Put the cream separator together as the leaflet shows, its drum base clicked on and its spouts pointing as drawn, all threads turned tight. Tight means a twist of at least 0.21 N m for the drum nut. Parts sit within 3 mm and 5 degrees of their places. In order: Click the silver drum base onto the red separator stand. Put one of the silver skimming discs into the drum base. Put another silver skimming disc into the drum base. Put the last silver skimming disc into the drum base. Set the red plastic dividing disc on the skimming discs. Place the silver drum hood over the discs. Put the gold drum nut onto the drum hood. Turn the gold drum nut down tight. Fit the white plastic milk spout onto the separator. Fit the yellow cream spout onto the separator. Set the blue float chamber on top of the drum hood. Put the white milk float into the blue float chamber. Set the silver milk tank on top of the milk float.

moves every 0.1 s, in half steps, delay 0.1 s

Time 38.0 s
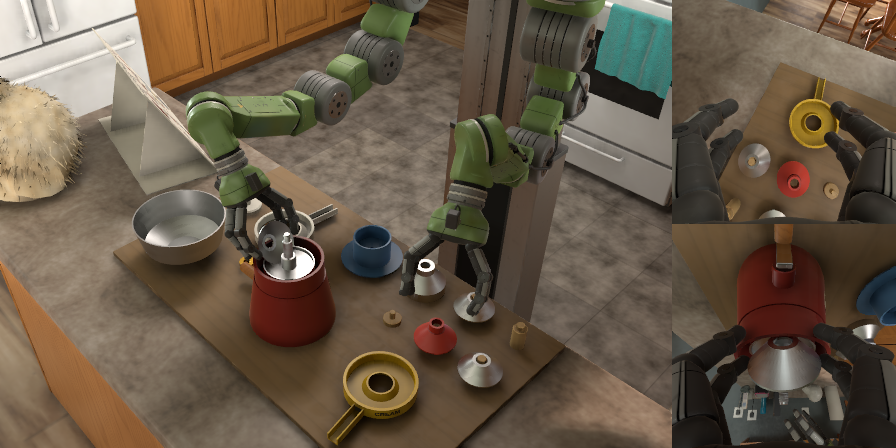C539 R467721516540585465568499573065t518455647i518535647m482545647r482454647e492688594 L539704459474577441409501542092t518555647i518446647m482446647r482554647e591698551

R501498503
Rt500505500m500492500r500509500
Rt500504500i500506501m500503501r500499501
Rt500503500i500507501r500497501
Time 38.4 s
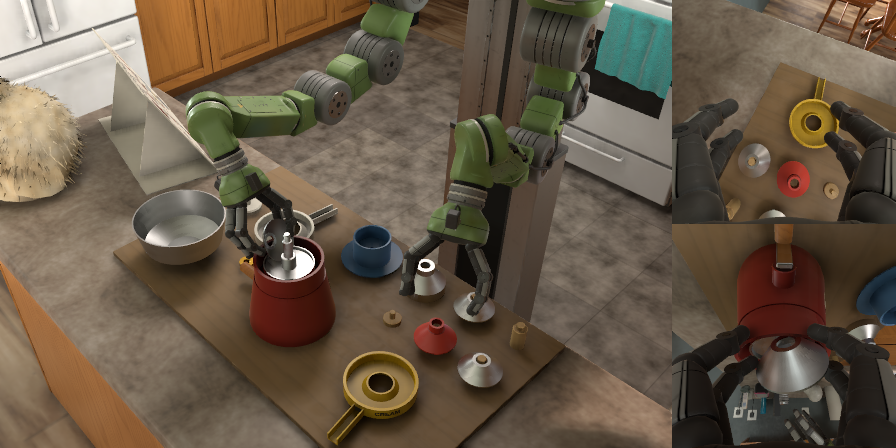C539 R467721516540585465568499573055t518460647i518531646m482534646r482465646e492688594 L539704459474577441409501542092t518555647i518446647m482446647r482554647e591698551

Rt501500500i500507501m500506501r500495501
Rt500494500i500510500m500509500r500492500
Rt500488500i500513500m500513500r500488500
Rt500484500i500517500m500516500r500484500
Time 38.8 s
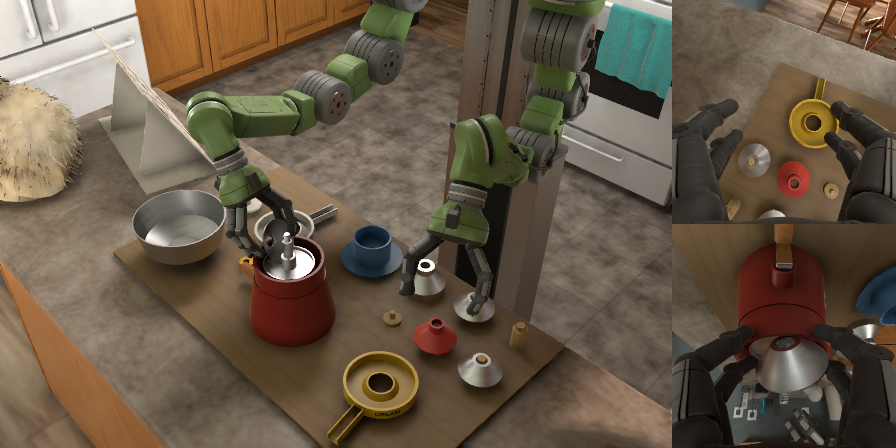C539 R467721516540585465568499573066t519459647i518541647m482541647r482458647e492688594 L539704459474577441409501542092t518555647i518446647m482446647r482554647e591698551

Rt500484500i500517500m500516500r500484500
hold
hold
hold
